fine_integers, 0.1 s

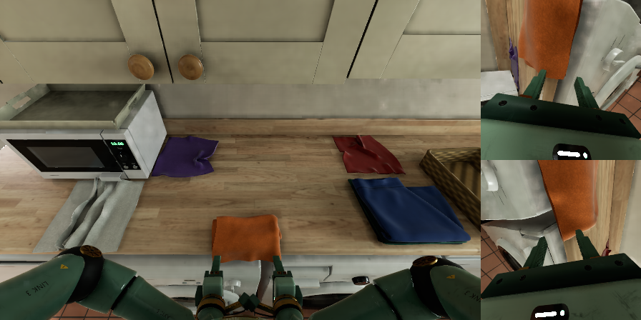R 283 -108 921, 81 1 -58, 58 1 81, 56. L 284 70 917, 81 2 -58, -58 -1 -81, 56. Base. Head 0 46. Camera 99 0 1586, 70 0 -72, 0 -100 0
28290,-10830,92058,16390,16631,8519,5606,28443,7030,91658,-16570,16342,-8375,5602,0,0,0,14,7993

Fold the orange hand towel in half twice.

29311,-10932,91426,16391,16632,8518,5906,29465,7030,90928,-16576,16361,-8382,5902,0,-7,1,14,7996
